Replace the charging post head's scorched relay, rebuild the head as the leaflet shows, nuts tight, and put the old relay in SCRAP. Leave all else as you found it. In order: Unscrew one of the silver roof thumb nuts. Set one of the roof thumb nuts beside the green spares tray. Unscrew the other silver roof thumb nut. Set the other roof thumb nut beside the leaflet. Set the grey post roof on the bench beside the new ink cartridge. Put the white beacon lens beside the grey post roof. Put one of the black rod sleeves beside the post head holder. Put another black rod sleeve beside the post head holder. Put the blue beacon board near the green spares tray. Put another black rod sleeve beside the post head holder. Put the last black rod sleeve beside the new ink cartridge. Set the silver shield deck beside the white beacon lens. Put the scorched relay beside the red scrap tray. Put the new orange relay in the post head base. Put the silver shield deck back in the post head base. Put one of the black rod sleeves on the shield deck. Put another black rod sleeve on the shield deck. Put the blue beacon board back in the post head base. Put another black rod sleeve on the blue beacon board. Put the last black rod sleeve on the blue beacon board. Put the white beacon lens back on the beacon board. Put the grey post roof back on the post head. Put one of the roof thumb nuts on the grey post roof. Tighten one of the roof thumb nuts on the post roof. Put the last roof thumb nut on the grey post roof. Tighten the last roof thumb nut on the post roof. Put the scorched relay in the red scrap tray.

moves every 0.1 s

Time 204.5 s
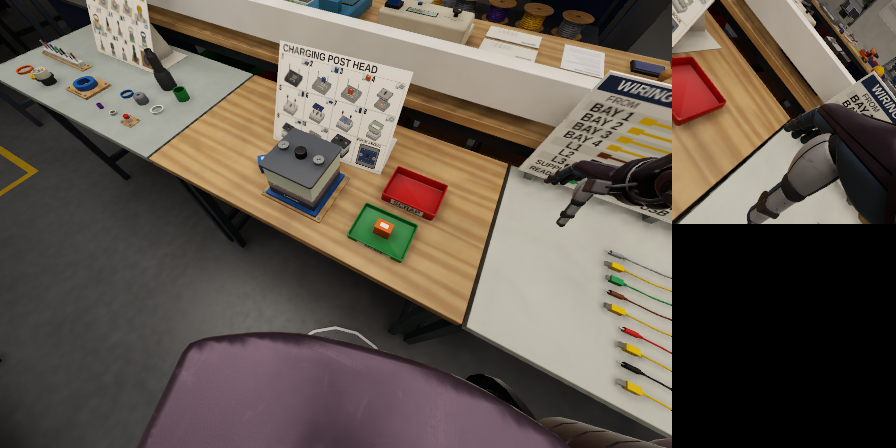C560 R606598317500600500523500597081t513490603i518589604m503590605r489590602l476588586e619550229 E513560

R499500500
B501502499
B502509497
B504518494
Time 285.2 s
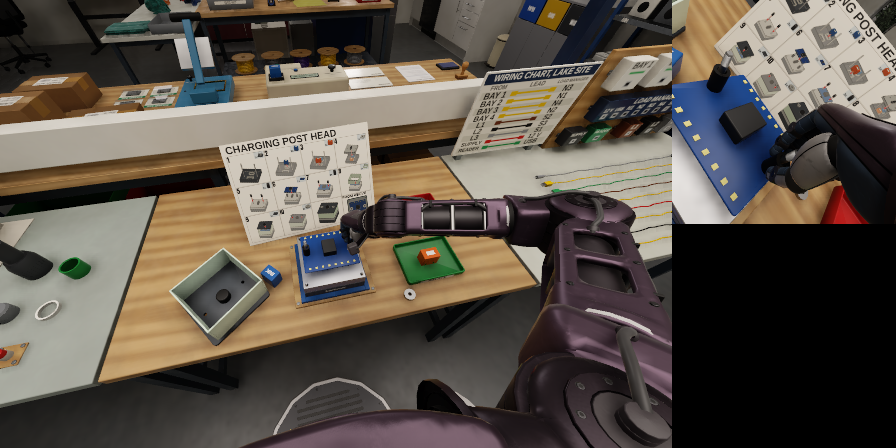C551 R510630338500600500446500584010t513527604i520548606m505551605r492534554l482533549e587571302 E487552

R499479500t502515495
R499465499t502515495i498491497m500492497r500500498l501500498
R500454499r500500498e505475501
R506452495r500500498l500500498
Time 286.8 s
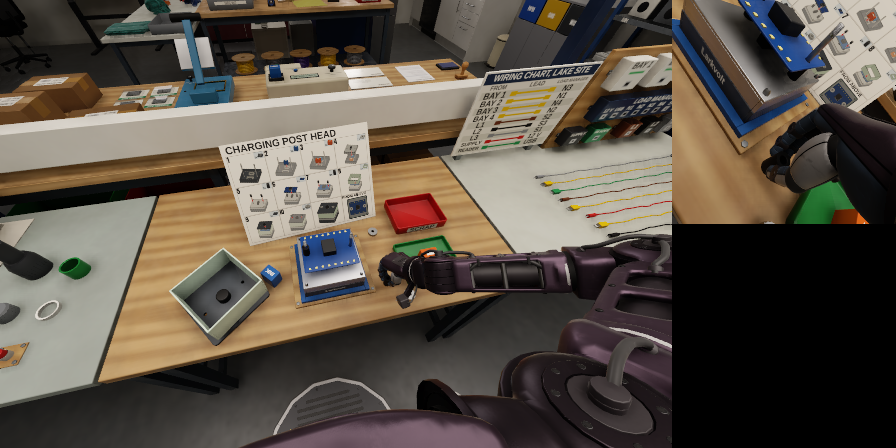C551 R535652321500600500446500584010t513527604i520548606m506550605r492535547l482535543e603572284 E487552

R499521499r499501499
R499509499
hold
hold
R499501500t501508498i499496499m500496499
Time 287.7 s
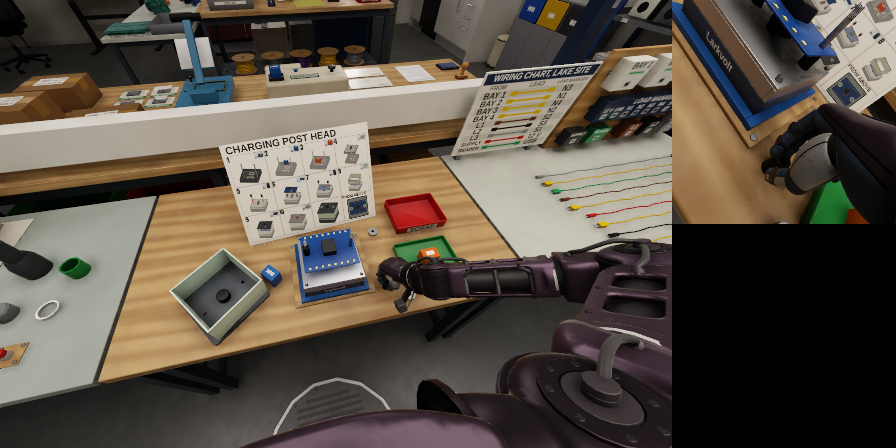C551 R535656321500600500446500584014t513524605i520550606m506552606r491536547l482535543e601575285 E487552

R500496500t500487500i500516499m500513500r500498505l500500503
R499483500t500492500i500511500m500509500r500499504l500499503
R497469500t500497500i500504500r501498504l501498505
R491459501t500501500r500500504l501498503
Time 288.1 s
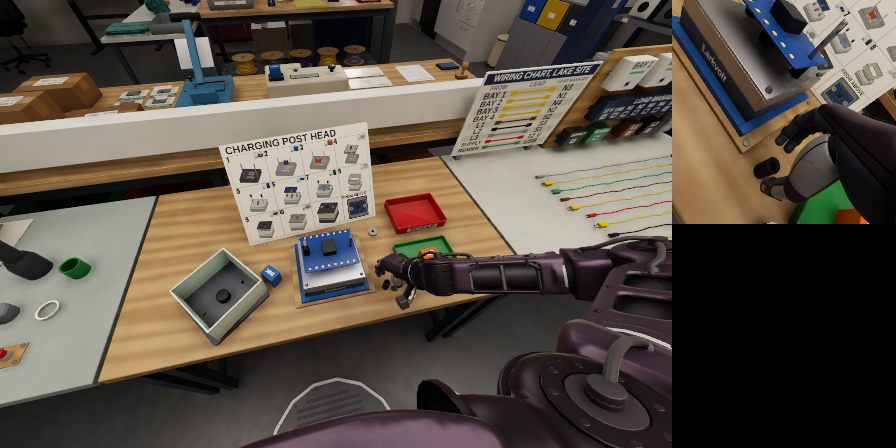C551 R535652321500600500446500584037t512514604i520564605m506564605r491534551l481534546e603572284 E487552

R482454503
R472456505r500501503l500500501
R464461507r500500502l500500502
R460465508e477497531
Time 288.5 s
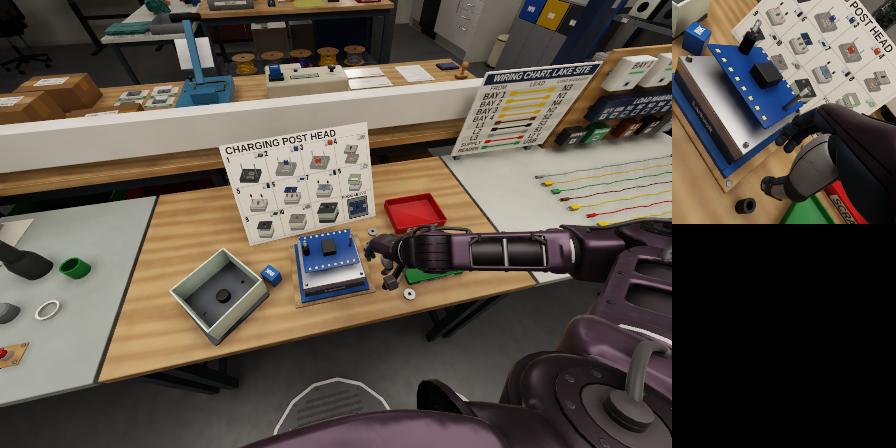C551 R524631323500600500446500584036t513515604i520563605m506564605r492534555l482533549e600568289 E487552

R457468509e471496535
R455471509e465497536
R453474509e461497535
R451477509e458498533
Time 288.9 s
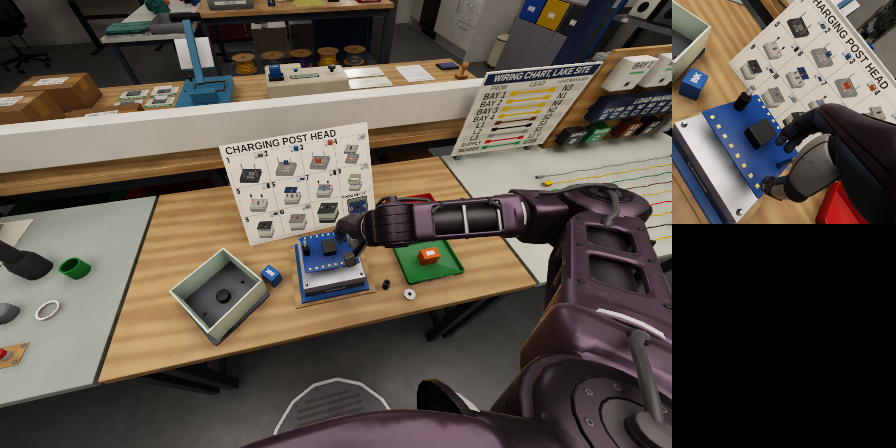C551 R505619327500600500446500584036t513515604i520563605m506564605r492534555l482533550e586567304 E487552

R451482510e454491531
R451493509e450483529
R454505508e455489522
R471519505e470506510
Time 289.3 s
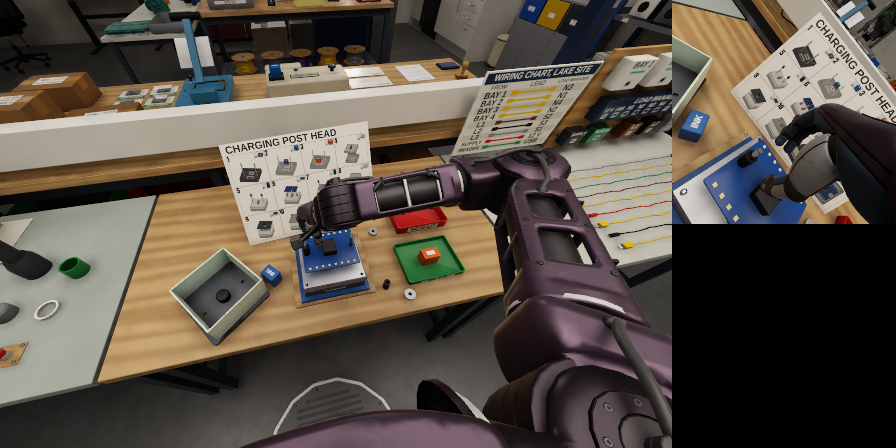C551 R487614330500600500446500584036t513515604i520563605m506564605r492534555l482533550e565562316 E487552

R488528502e487515502
R499520500
R501508499
R499501499501500500500
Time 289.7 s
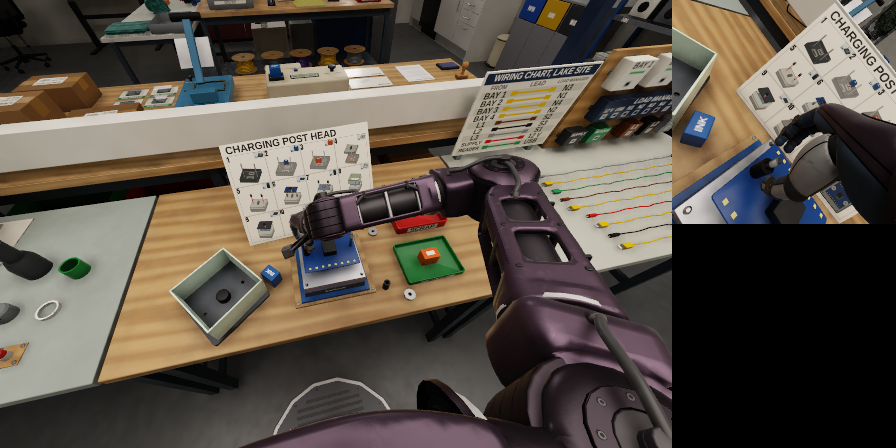C551 R482623332500600500446500584036t513515604i520563605m506564605r492534555l482533550e562566317 E487552

hold
R499501498t500505500i500495500m500495500
R500507499
R500514499t500505500i500495500m500495500
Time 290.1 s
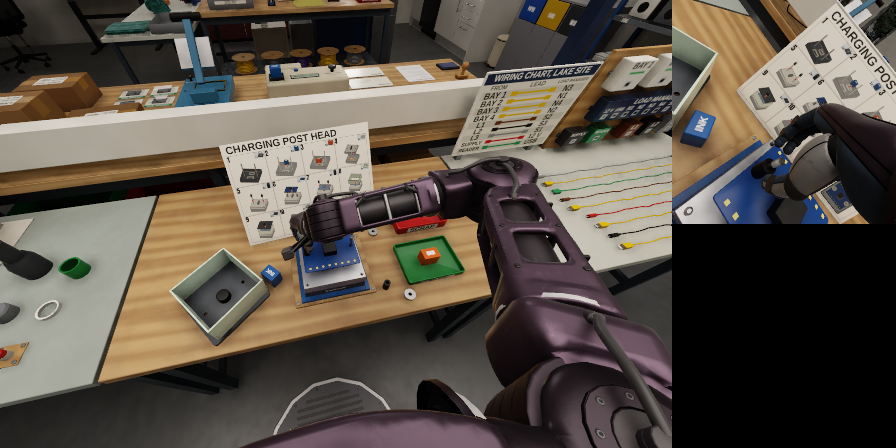C551 R482624332500600500446500584029t513518604i520560605m506560605r492534555l482533550e562567317 E487552

R499516499t500504500i500495500m500495500
R499513499t500504500i500495500m500495500
R499508499t500504500i500495500m500495500
R499504499t500504500i500494500m500494500
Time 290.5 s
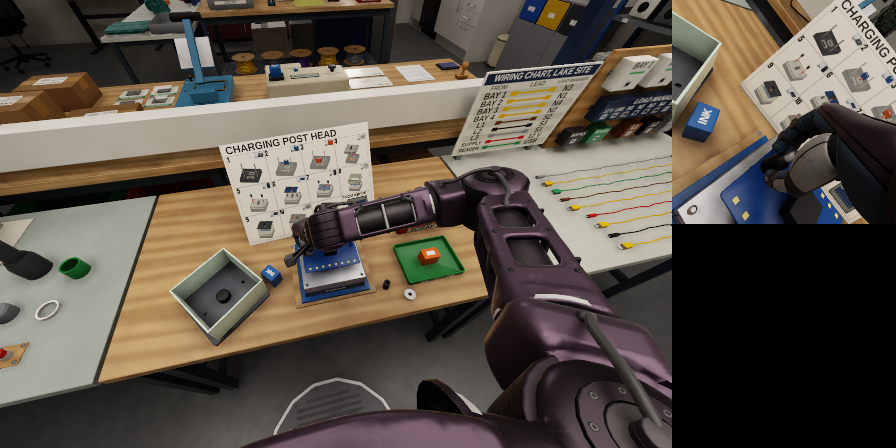C551 R482630332500600500446500584019t513523605i520554605m506555605r492534555l482533550e561571316 E487552

Rt500504500i500495500m500494500
Rt500504500i500494500m500494500
Rt499500500i500494500m500499500
Ri500494500
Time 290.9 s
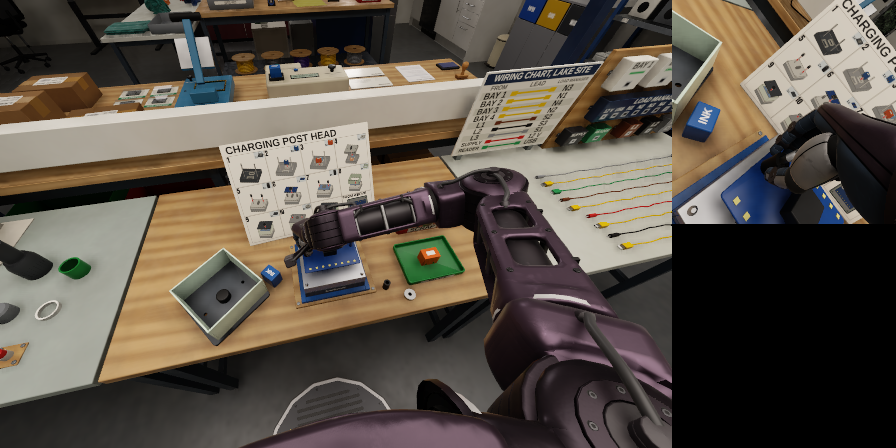C551 R482630332500600500446500584012t513525605i520549606m506551606r492534555l482533550e561571316 E487552

Rt500506499i499498499m499496498
R499498499t501512497i499497498m499493497r500500498l500500498
R500490499t502514496i499497498m499492497l501500498
R499478499i499495498m500492497r500500497
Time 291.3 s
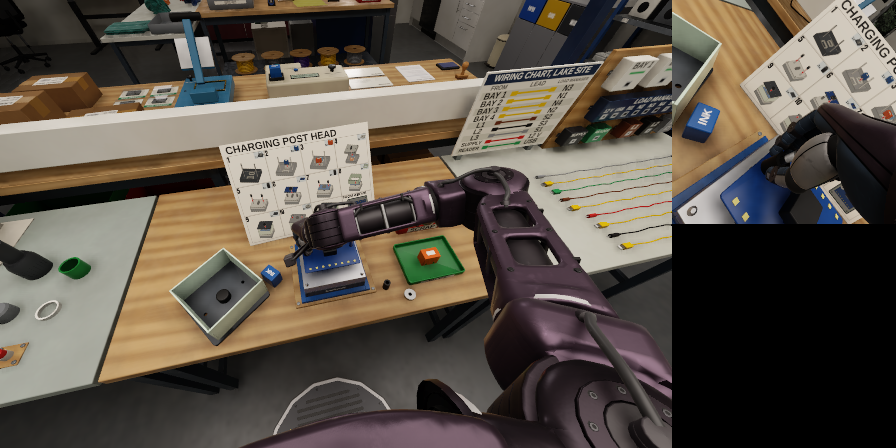C551 R482630332500600500446500584011t512526605i520548606m505550606r492534555l482533549e561570316 E487552

R499464499i499494498l501501498e502476504
R498453498t501511497r500500498l501500498e501463505
R497449493500498499500t501512497r500500498e499453505
R495456485500495499500t501514496i498493498m499492497r500500498l500500498
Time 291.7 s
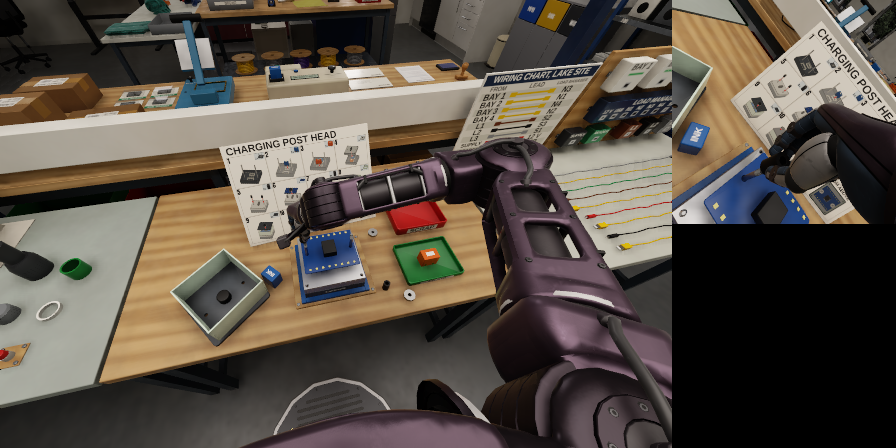C551 R481612331500600501445500584010t513526605i521547605m506550606r492534552l483533547e561557318 E487551

R491486474500493500500t501516495i498493497m499491496r500500498l500500498e491478502
R488520466500492500500i498492497r500500498e484502505
R487539466500492500500r500500498l500500498
R488545468499492500500t501511496i499495498m500493497r500501498
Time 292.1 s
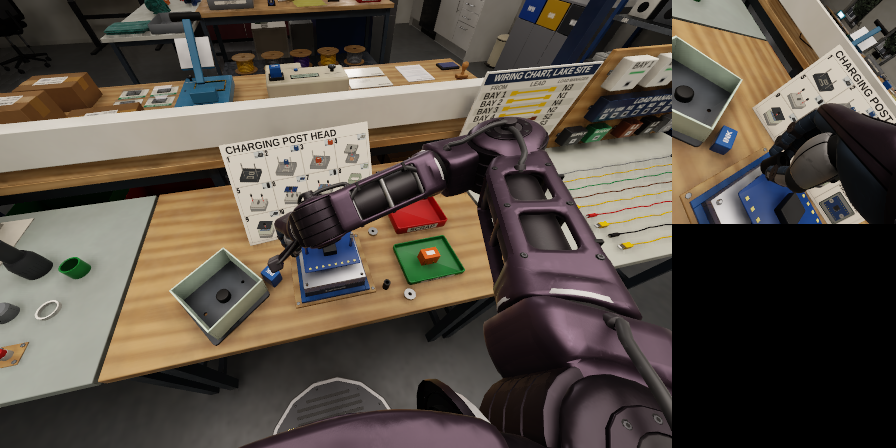C551 R477615319500600501437499577009t513527605i520547605m505549606r492534549l482533545e556556320 E487551

R490549470499491500500t501512496l500501499
R491548472500491500500i498495498l500501499e486536497
R491550473500492500500i498494498r500501499e485536495
R490549474500492500500t501514496m500492497l500501499e486538492
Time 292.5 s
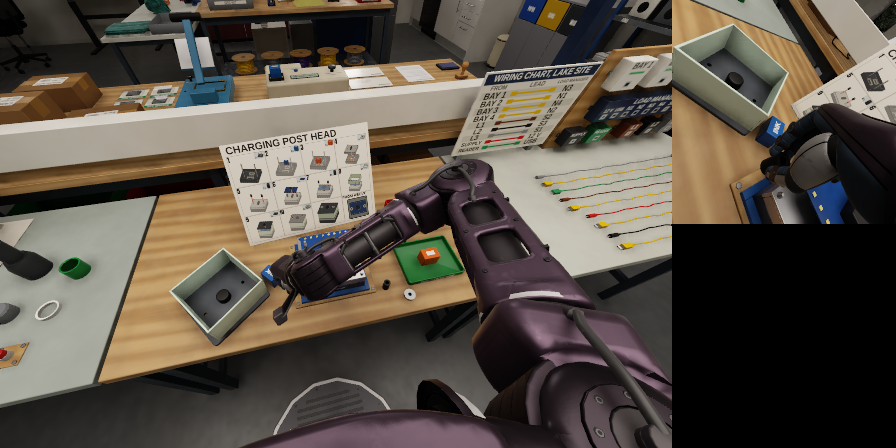C551 R474636307500600500427500569010t513526604i520547605m505549606r492535548l482534543e549572318 E487552

R491546477500492500500t501515495i498492497m500492496e491540488
R494541482500493500500t501516495m500491496r499501499e495535487
R497531489e497524490
R498521494500498500500e498514494
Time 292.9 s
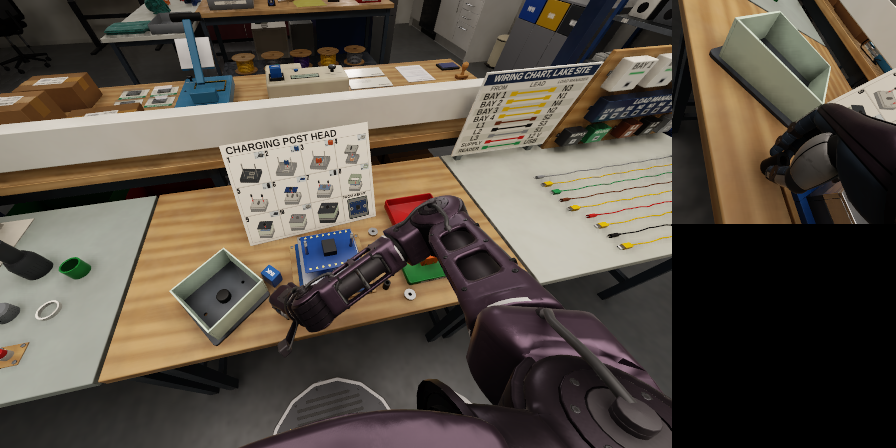C551 R471652299501600500421501562009t513527604i520547605m505549606r492536547l482535543e547586314 E487552

R498511498t500514496i499493498m500492497e499506497
R499503499t500511497i499494498m500494497e500502499
R500500499e501500500
Rt501514496m499493497
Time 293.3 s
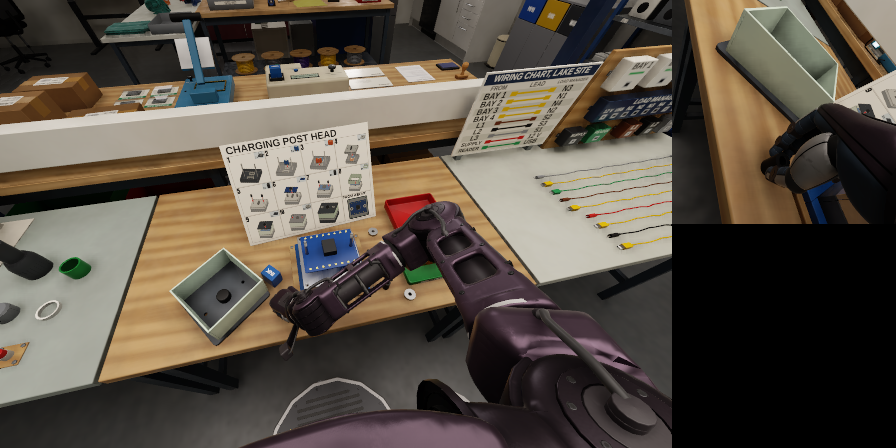C551 R471656299501600500421500561010t513526605i520547605m506549606r491536547l482535543e546588313 E487552

Rt501511497i499496498m500495498
R499501500t500504499i500499499m500498499
Rt500499500i500501500m500501500
R499501499t500496500i500503500m500503500
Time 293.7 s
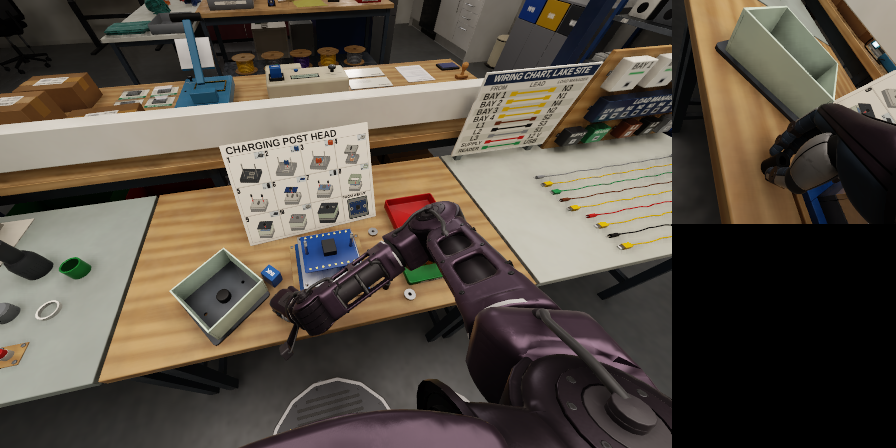C551 R471656299501600500421500561012t513525605i520548605m505550606r491536547l482535543e546588313 E487552

Rt500495500i500505500m500505500
R499500499t500484499i501519499m500518499r500499504l500499503
R499495499t500480499i500525499m500523499r500499503
R500482500501502500500t500484500i499521500r500498506l501498505
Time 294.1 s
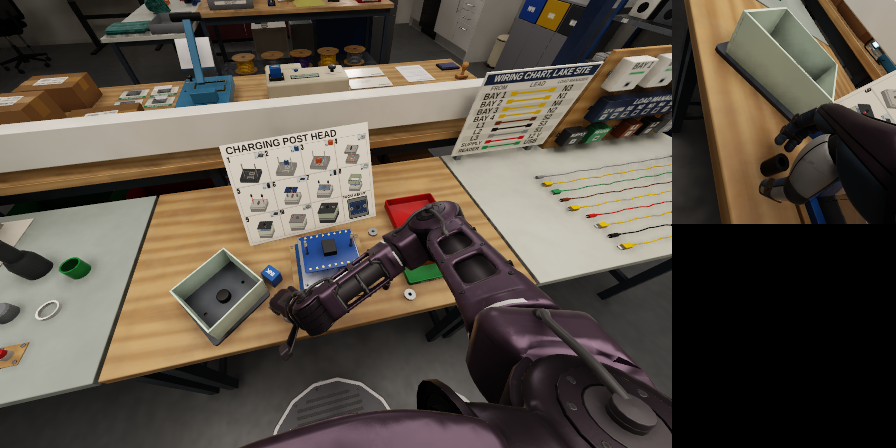C551 R471655299501600500421500561047t513509604i521568605m505569605r491535550l481534545e546587313 E487552

R501469501501504500500t500492500i499511500m500509500r500500503l500500503e501484507
R503458505500509500500r500500503l500500503e502478509
R507453511500514500500r500500502l500500501e502469512
R513454519500516500500l500500501e502454514
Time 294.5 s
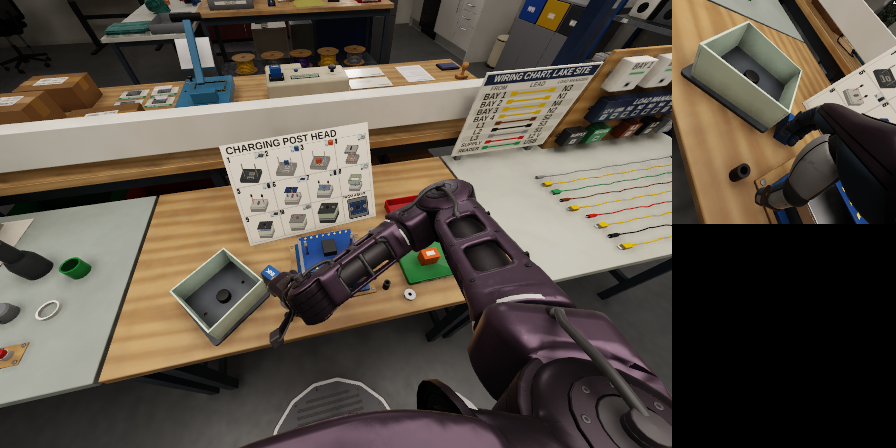C551 R473637302500600501431499572058t513504604i520575605m505574605r491534554l481533548e547578317 E487552

R517457525500516500500l501500501e505443513
R521461530500517500500r500500501e509436509
R524467534500517499500r500500501
R526472538500517499500e519449497
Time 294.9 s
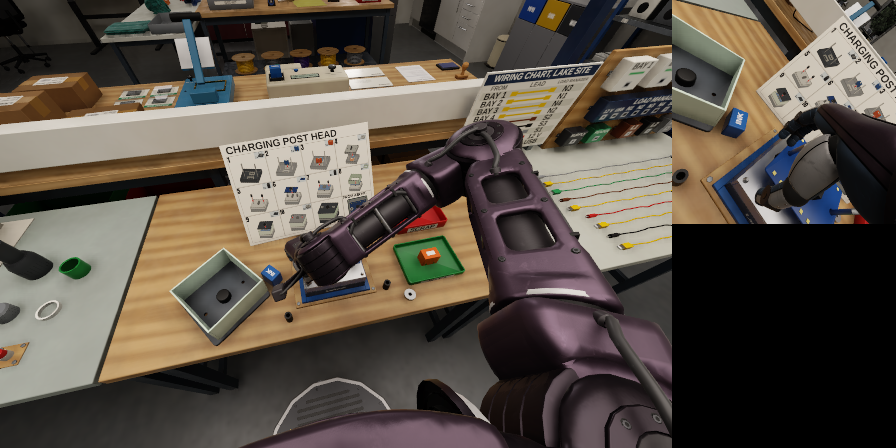C551 R483621316500600500451500587058t513504604i520575605m505574605r491534555l482533549e552555320 E487552

R528479540500517500500l500499501e523459494
R528490541500516500500
R527503539500516499500
R519518527500513499500
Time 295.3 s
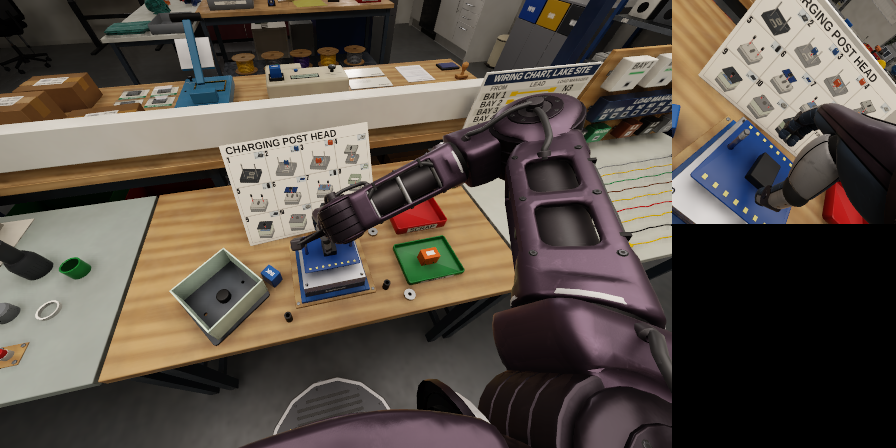C551 R495619333500600500473500596058t513504604i520575605m505574605r491534555l482533550e562546318 E487552

R508527513500509499500
R502520504
R500507500501501500500
hold
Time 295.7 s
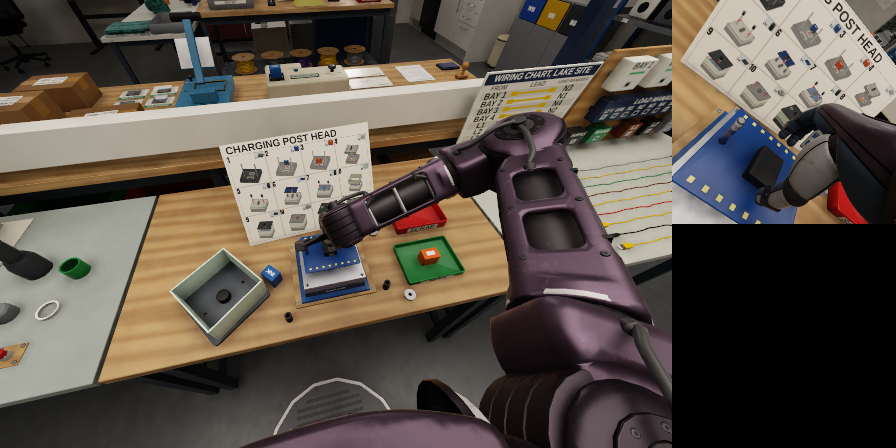C551 R496626335500600500478500598058t513504604i520575605m505574605r491534555l482533550e562551318 E487552

hold
R499507500t500505500i500494500m500495500
R499515501e497507502
R500516500t500505500i500494500m500495500
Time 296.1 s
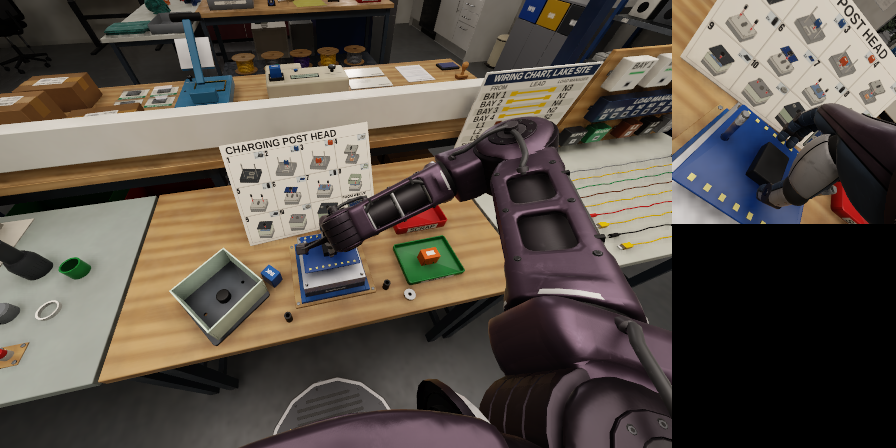C551 R496630335500600500478500598049t513508604i520570605m505570605r491534555l482533550e561553318 E487552

R500513500t500504500i500495500m500495500
R500508499t500504500i500495500m500495500
R499504499t500504500i500495500m500495500
R499501499t500504500i500495500m500495500
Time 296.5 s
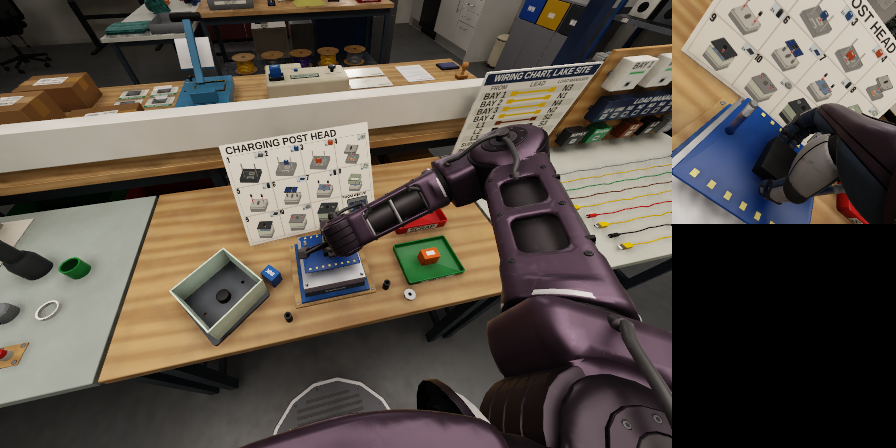C551 R496633335500600500478500598040t513512604i520564605m505565605r491534555l482533550e561556318 E487552

Rt500504500i500495500m500495500
Rt500499500i500501500m500495500
Rt500503500i500499500m500499500
Rt501510499i499496500m500497499r500500499l501501499
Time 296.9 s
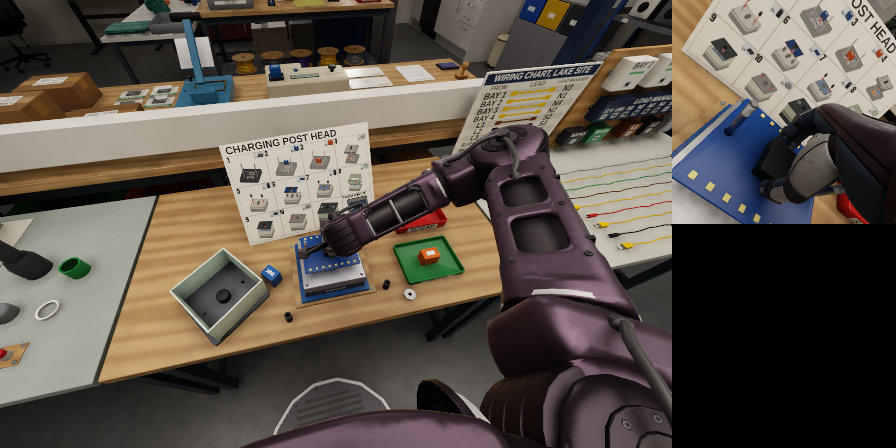C551 R496633335500600500478500598038t513512605i520563605m505562606r491534555l482533550e561556318 E487552

R499498499t501518497i499492499m500494498r500500498l501500498
R499490499m500493497
R499479499t501518496i499490498m499490497r500500498l501500498
R499465499r500500498l501500498e505475498
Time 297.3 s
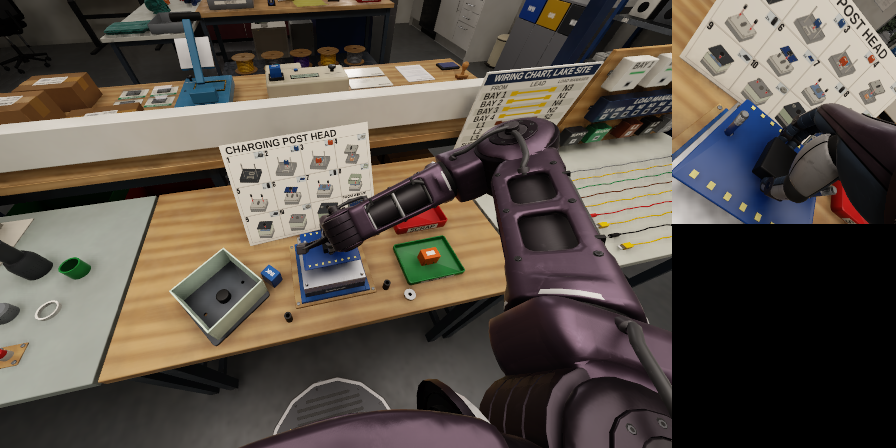C551 R496629335500600500478500598035t513514604i520562605m506562605r491534553l483533548e562553318 E487552

R500454499r500500498e507466496
R504449499r500500498l500500498
R512451500
R529466503r500500498l500500498
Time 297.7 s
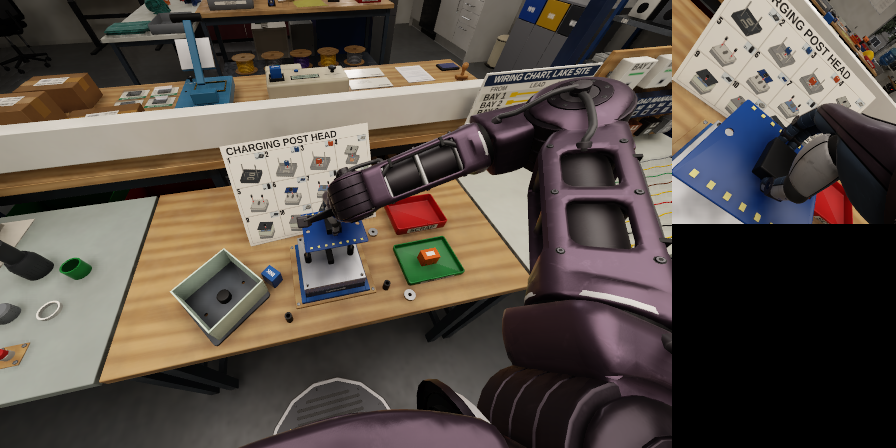C551 R500608336500600501478499598035t513514604i519562605m505562605r492534551l482533546e568540315 E487552

R544482506e546492474
R553495507e552501468
R553503506t500518496r500501498l500501499
R551509506e545520465
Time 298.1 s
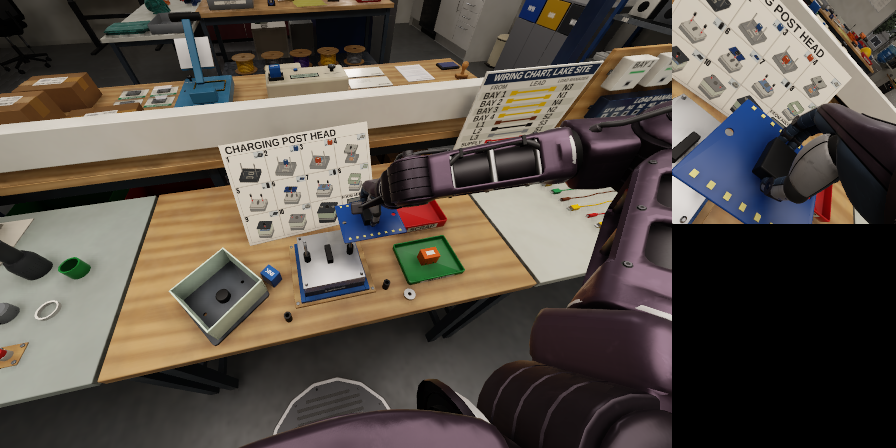C551 R522606339500600500478500598035t513514604i519562605m505562605r492534549l482533544e588539302 E487552

R551512507
R551515507
R551516507r500501499l500501499e530522462
R551518507e526521463
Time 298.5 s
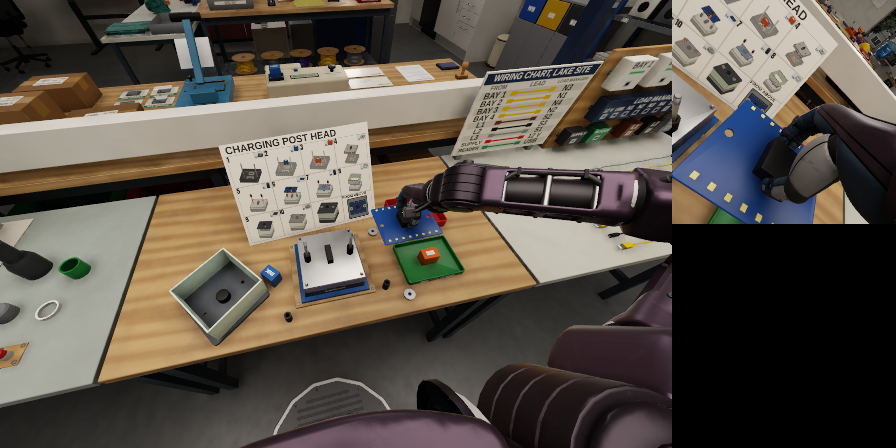C551 R545613343500600500478500598035t512514604i519562605m505562605r492535548l482534543e604549286 E487552

R550519506e519514467
R549519507e514510472
R549521507
R548522506
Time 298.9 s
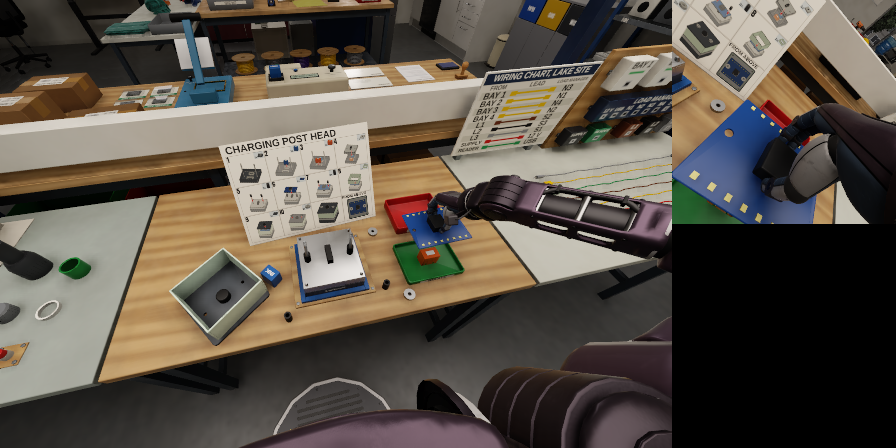C551 R566622346500600500478500598035t512514604i519562605m505562605r492535547l482535543e610554274 E487552

R548523506
R548524507
R547525507
R546527506
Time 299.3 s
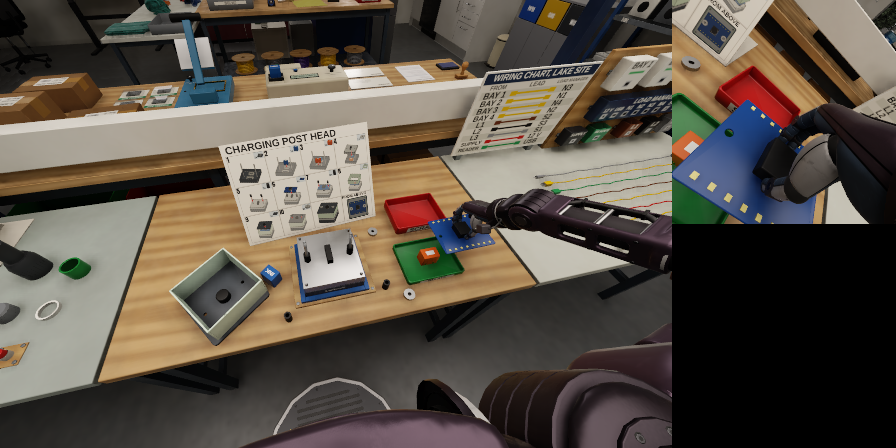C551 R585631349500600500478500598035t512514604i519562605m505562605r492535547l482535543e611556271 E487552

R544527506
R540527506e494509513
R536527506e492514513
R530529505501501499500e491521514
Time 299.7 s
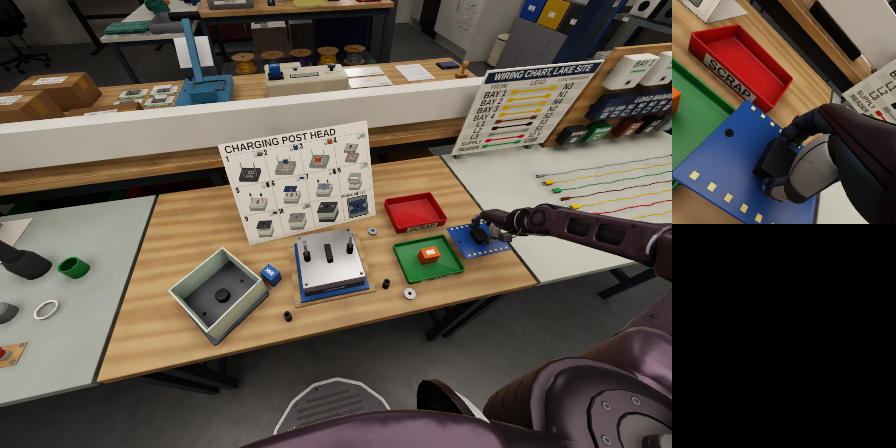C551 R605644352500600500478500598035t512514604i519562605m505562605r492535547l482535543e609559276 E487552

R523533503e490529513
R513532501
R503523500
R498513499
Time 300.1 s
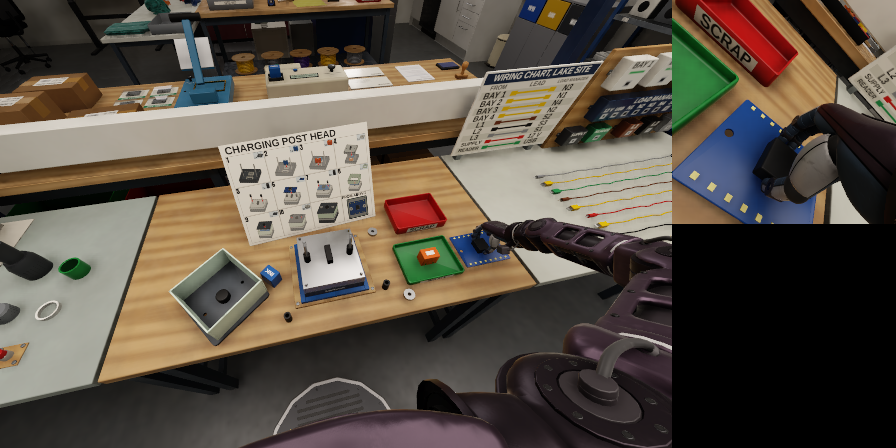C551 R610657353500600500479500598035t512514604i519562605m505562605r492535547l482535543e605570280 E487552

hold
R499499499500500500500
R499499499
Rt501517497m500492498r500501499
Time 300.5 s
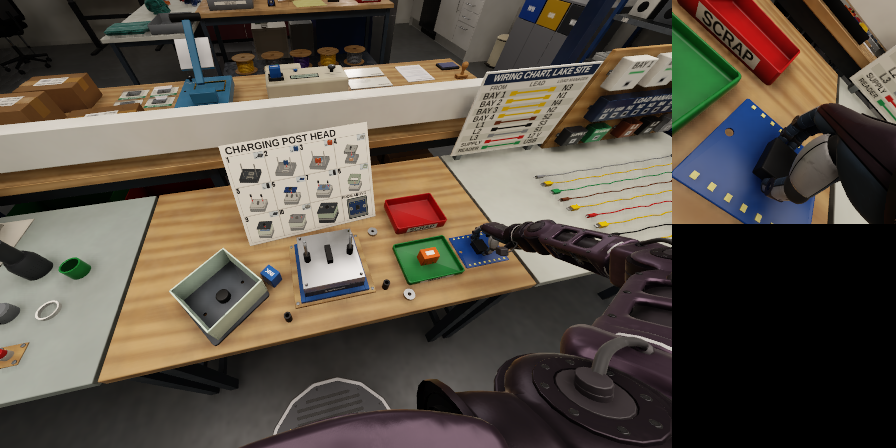C551 R610658352500600501479499598035t512514604i519562605m505562605r492535547l482535543e605572280 E487552

R498500500t501508499i500496499m500496499
Rt500499500i500501500m500501500r500499500
Rt500498500i500503500m500502500r500499501
Rt500496500i500505500m500504500
Rt500495500i500507500m500507500r500500501l500500501
R499498500r500500502l500499503
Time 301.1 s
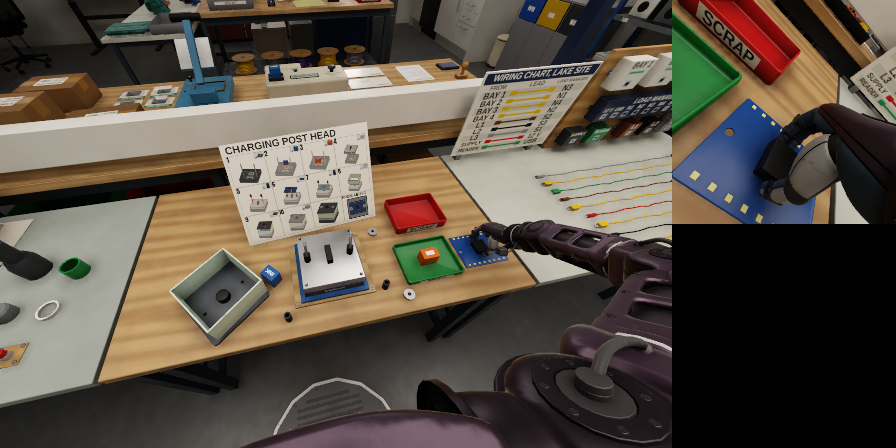C551 R610658353500600500479500598044t512510604i520567605m505566605r492535548l482535543e605572280 E487552

R499487500t501499500i500503500r500499505l501498504
R498472499m500501500r500499504l501499504
R490461498500498500500l500500503
R477457496500496500500r500500502l500500502
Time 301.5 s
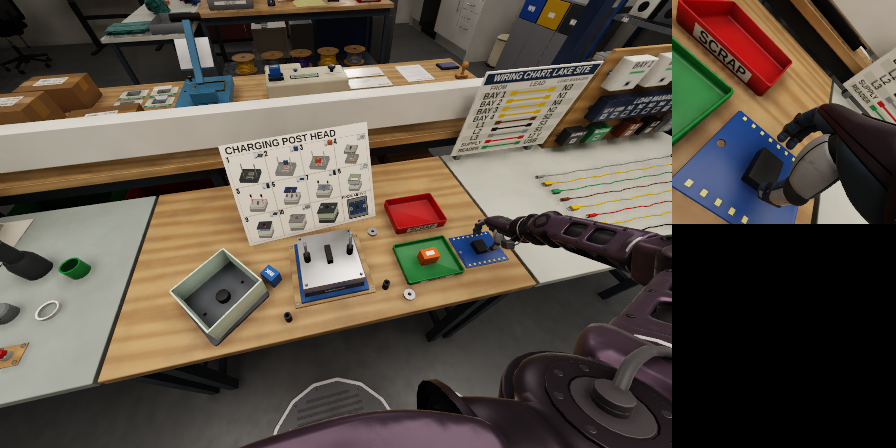C551 R608648352500600501478499598048t513509604i520570605m505570605r492534552l482533548e608564277 E487552

R463461494500495500500
R454468492500495500500r500500502l500500501
R449473492499495500500l500500501
R447477492499495500500r500500502
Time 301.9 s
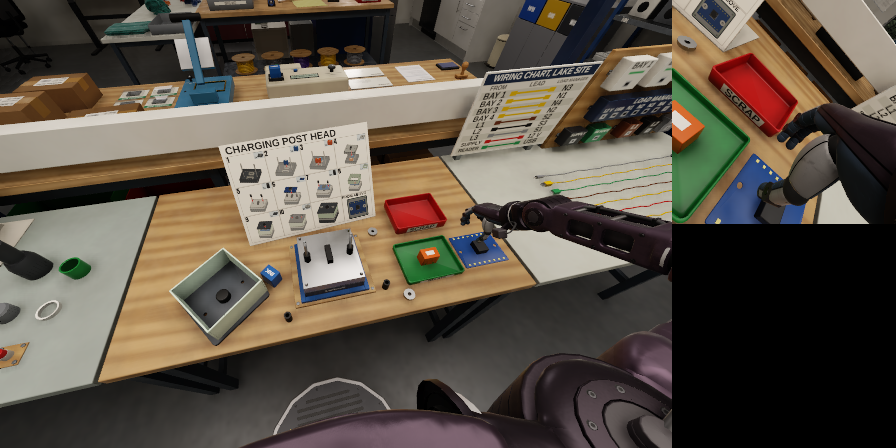C551 R591634350501600501471500596048t513509604i520570605m505570605r492534554l482533549e611558271 E487552

R446480492500495501500
R446483492500495501500
R445485492500495500500
R446486493500495500500
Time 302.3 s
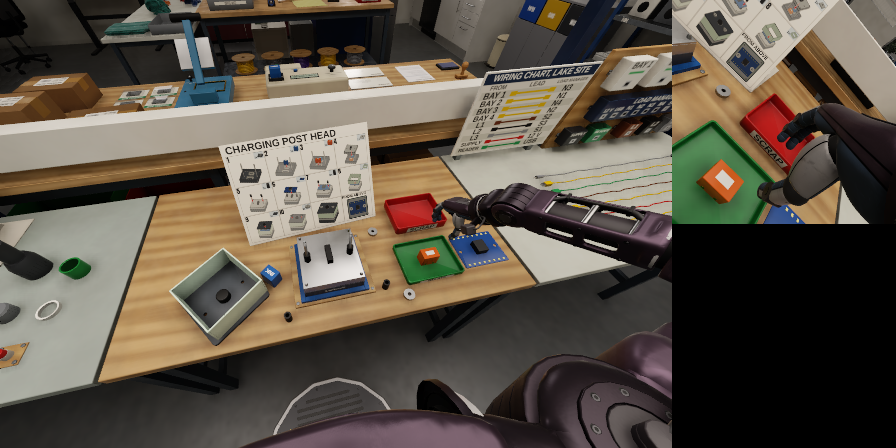C551 R568626346501600501464499593048t513509604i520570605m505570605r492534555l482533549e611557273 E487552

R445487492499495501500
R444488492499495501500
R445491492500495500500
R444492492500495500500
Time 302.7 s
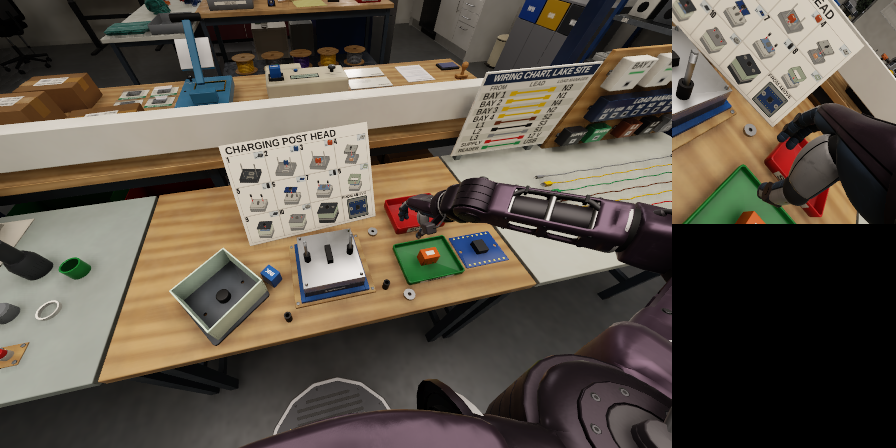C551 R545621343500600501457500590048t513509604i520570605m505570605r492534555l482533550e606559282 E487552

R444494492500495500500
R444497492500495500500
R444502492500495500500
R446510492500494500500
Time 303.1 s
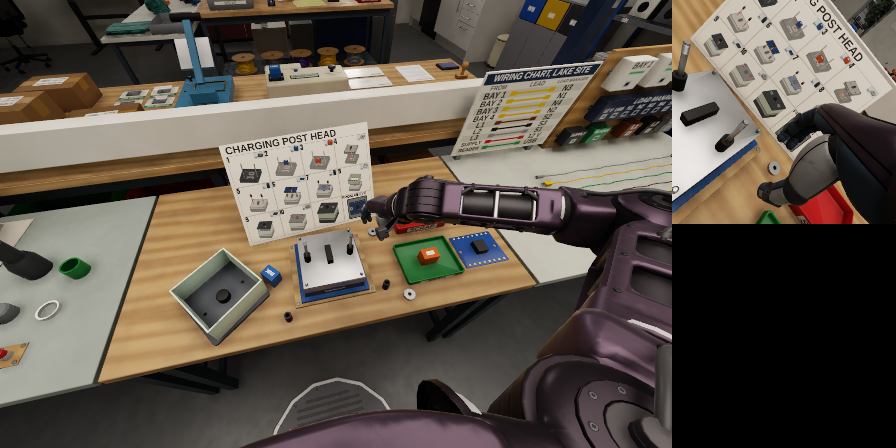C551 R521620340500600500451500587048t513509604i520570605m505570605r492534555l482533550e595564296 E487552

R460520493500495500500
R478530496
R493526498
hold
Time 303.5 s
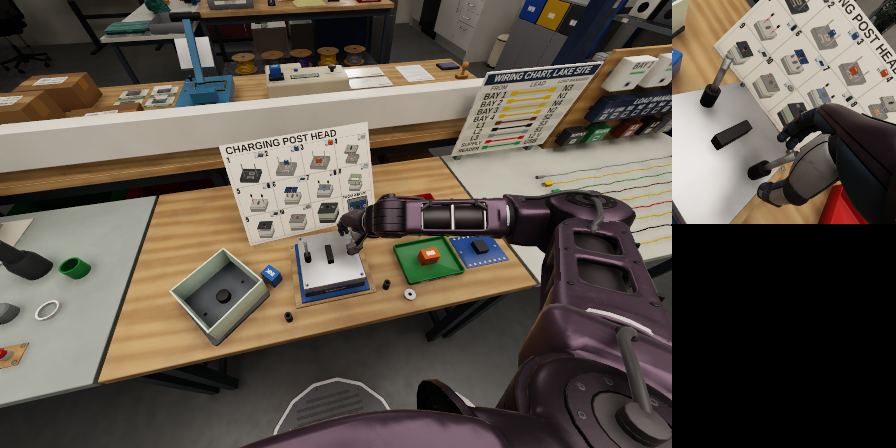C551 R510631338501600500447500585048t513509604i520570605m505570605r492534555l482533550e587571302 E487552

R500502499
hold
Rt500501500i500499500m500499500
R500505500t500505500i500495500m500495500
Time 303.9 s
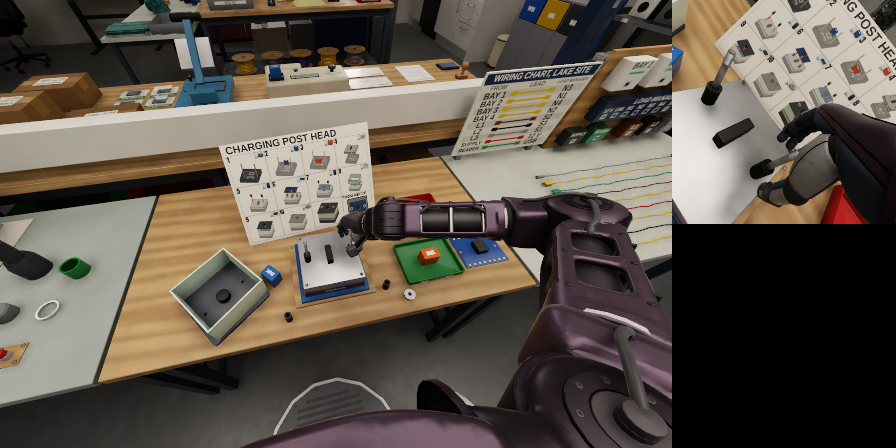C551 R510631338500600500447500585048t513509604i520570605m505570605r492534555l482533550e587572302 E487552

R500513500
R500516500t500505500i500495500m500495500
R499515500t500504500i500495500m500495500
R499511499t500504500i500495500m500495500
